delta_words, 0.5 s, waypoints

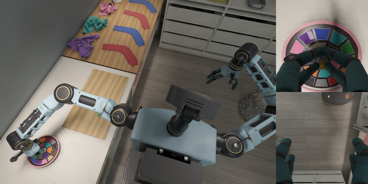R 464 700 475, 0 100 0, -96 0 28, 112, tips 19 -66 131, 19 66 131, -19 66 131, -19 -66 131. L -553 966 156, -7 99 -8, -78 0 63, 0, tips 19 6 128, 19 -4 127, -19 -12 130, -19 13 130. Base. Camera 1791, 2 86 50, 100 -2 0

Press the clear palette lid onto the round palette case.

R right 0 L right 1 up 7 away 1 open 69t500537503i500461504m500467500r500532500 B500500500
